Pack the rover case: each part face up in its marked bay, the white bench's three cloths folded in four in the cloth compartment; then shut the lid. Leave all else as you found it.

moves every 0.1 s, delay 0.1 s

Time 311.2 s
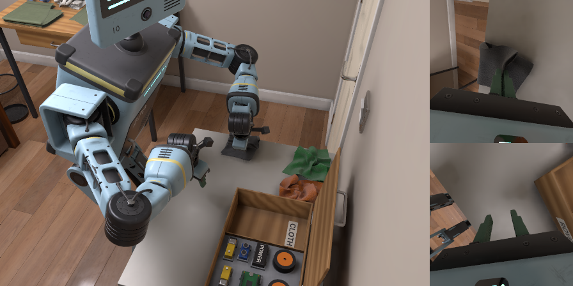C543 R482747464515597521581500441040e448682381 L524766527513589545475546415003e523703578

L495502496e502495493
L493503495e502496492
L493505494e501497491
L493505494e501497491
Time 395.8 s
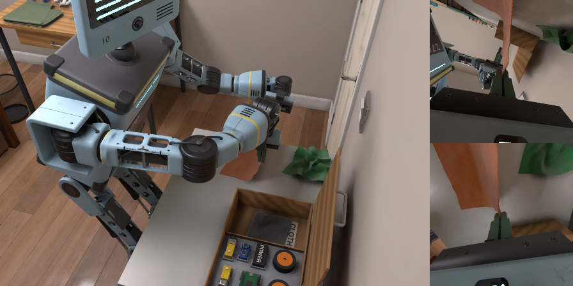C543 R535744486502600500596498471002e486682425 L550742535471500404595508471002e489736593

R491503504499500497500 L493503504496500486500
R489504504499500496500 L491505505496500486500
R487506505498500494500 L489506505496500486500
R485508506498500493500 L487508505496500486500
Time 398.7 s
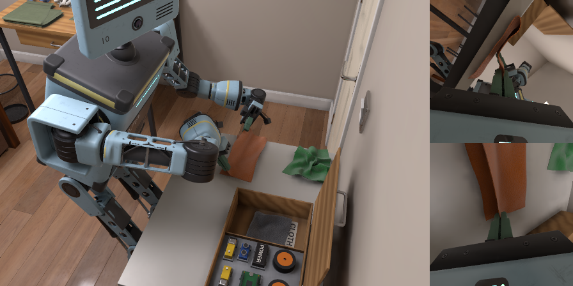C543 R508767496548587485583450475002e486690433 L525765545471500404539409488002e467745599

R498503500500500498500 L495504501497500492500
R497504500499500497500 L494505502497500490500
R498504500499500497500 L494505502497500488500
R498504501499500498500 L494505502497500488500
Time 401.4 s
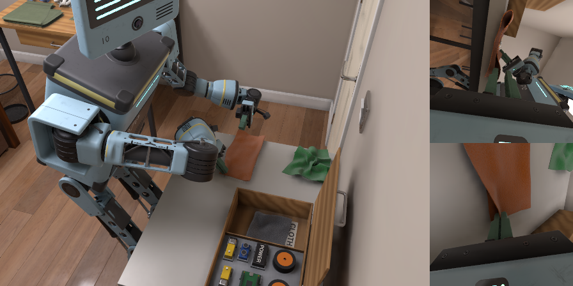C543 R506771497555582484578443476002e486694436 L522770552471500404501400500016e466744603

L513505510e517493500
L515506508e521495494
L516507505e523495491
L515507502500500500508e522496490
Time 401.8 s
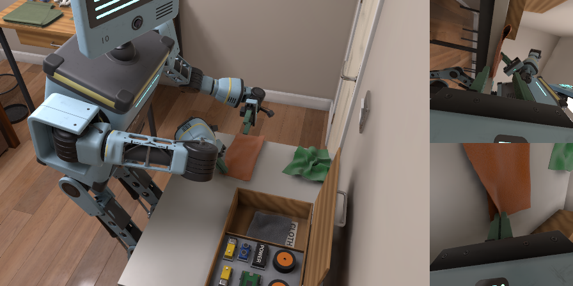C543 R506771497555582484578443476002e486693436 L528772556472500404500400500052e474741601

L514505498e520496489
L512505495e517496490
L510504493e515497490
L508503493e512498491
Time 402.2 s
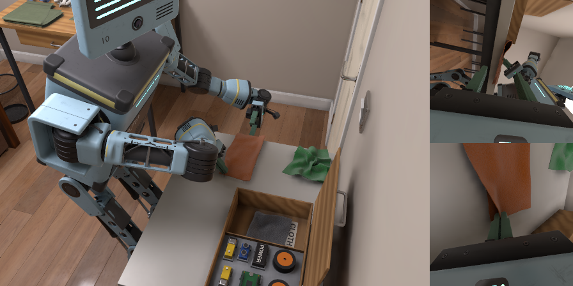C543 R506770497555582484578443476002e486693436 L533774555472500404500400500060e482739596

L506502495e508498494
L503501498e505500497
L501501499e502500499
Le501500500
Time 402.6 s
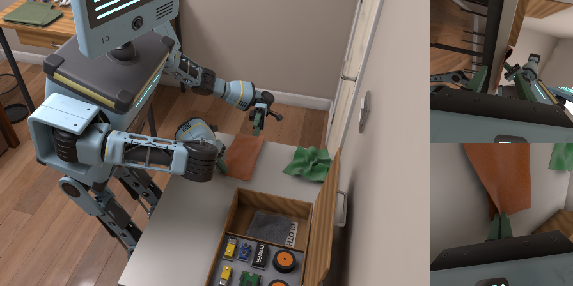C543 R506771497555582484578443476002e486693436 L535775553472500404500400500060e484739595

hold
hold
R500500500500500500512 L499500499500500500490
L498500498
R499499500 L497499496
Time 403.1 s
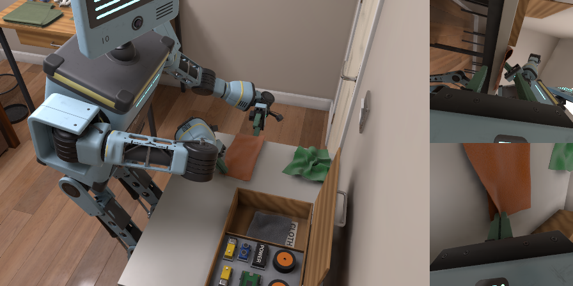C543 R506770497555582484578443476011e486693436 L535775553472500404500400500050e484739595

R498499500 L496499495
R498499500 L495499494499501501500
R498498501500500501500 L495498493499501501494
R496499501 L496499493500500500500
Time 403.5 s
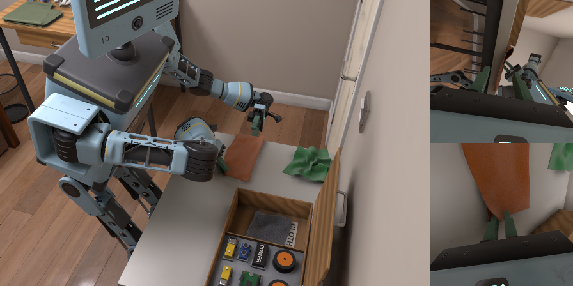C543 R505770497555582484578443476014e486693436 L534775551471500404500400500050e481740595

R495499501500500501500e501497502 L497499494
R494499502500500502500 L497499495
R494498502500500502500 L497499495
R492496502501500504500 L498499496
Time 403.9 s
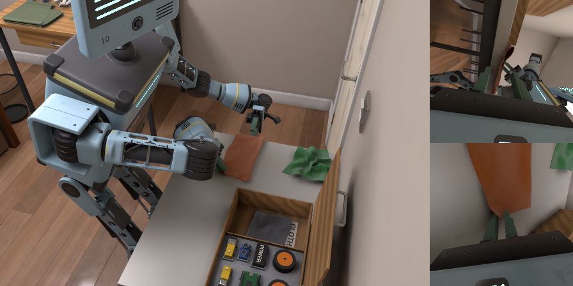C543 R503769498553583484580445476014e486692437 L532774548471500404500400500044e478742595

R491493502502500506500 L499500497
R490489498504501509500
R488487493505502511516
R486485484506503511500 L500500499
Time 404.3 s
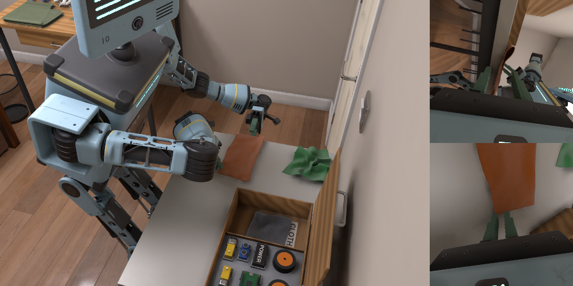C543 R498765497543589487585455473014e486691431 L532774547471500404500400500044e477743595

R485483476507504511500
R485482471508505512500
R485482469508505511500e487489453
R485484468508506510500e484489453
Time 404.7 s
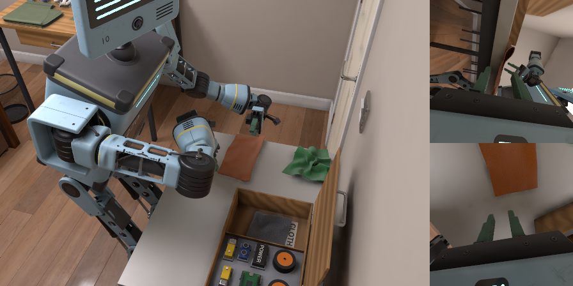C543 R492758486527596496589474463030e481687411 L532774547471500404500400500044e477743595

R486486468508506508510
R486488466508506506500
R487490465508507503500
R487492465508507502500
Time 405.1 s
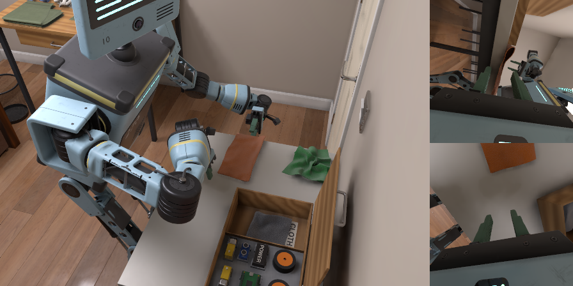C543 R485752472517598506587488453040e470684390 L532774547471500404500400500044e477743595

R487492466508507502500
R488493467508506502500
R489494469507506502500
R492495477505505501500e466494476
